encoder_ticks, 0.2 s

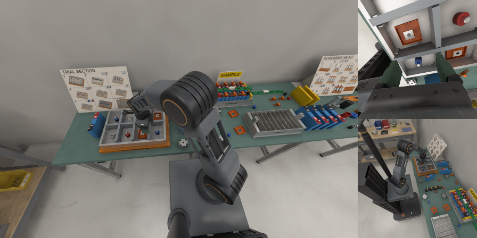R joints -44 28 106 0 46 -42, 384 310 132, 1 1 -100, 100 -8 1, 77. Torso joints 522. Base. Head -5 56. Camera 11 160 718, 56 -5 -83, -9 -100 0
1549,2365,3251,2046,2568,1575,77,522,0,0,2048,1991,2682

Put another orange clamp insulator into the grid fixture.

1622,2316,3322,2046,2546,1576,77,522,0,0,2048,1990,2680
